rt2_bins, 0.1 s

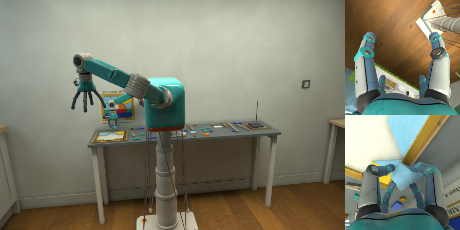R 416 -576 67, -2 -1 -100, -25 -97 2, 49, tips 0 -30 123, 30 0 123, 0 32 123, -29 0 123. L 391 428 484, 0 0 -100, 0 -100 0, 126, tips 0 73 123, 73 0 123, 0 -73 123, -73 0 123. Base. Camera 120 1603 738, -11 -96 -26, -99 12 -2

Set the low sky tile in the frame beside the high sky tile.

0 128 128 128 128 128 128 187 128 126 129 128 128 128 128 128 128 128 128 128 128 128 128 128 128 128 0 128 128 128 128 128 128 128 128 128 128 128 128 146 128 128
